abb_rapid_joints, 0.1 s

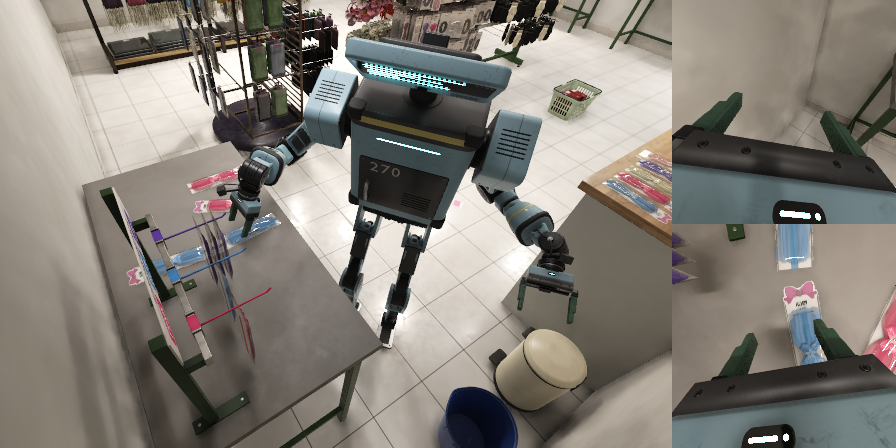R joints -11 32 27 136 29 -97 -145, 291 -472 96, 34 -22 -91, -54 -84 0, 79. L joints -27 6 49 128 -94 43 -66, 277 482 142, 96 -2 -28, -8 -98 -19, 110. Torso joints 490. Base. Camera 939 67 996, -64 -20 -74, -35 94 5
T_ROB_R: MoveAbsJ [-11.4,32.5,27.1,135.7,28.8,-96.5,-144.6], vmax, fine, tool0;
T_ROB_R: g_MoveTo 79.4;
T_ROB_L: MoveAbsJ [-26.5,5.6,49.2,128.4,-94.2,42.7,-65.7], vmax, fine, tool0;
T_ROB_L: g_MoveTo 110.0;
Set_torso [489.6];
Set_base [0.0,0.0,0.0];

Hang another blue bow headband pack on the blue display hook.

T_ROB_R: MoveAbsJ [-17.3,36.3,31.6,131.5,36.9,-93.6,-145.5], vmax, fine, tool0;
T_ROB_L: MoveAbsJ [-26.5,5.7,49.3,128.5,-94.2,42.7,-65.5], vmax, fine, tool0;
Set_torso [488.5];
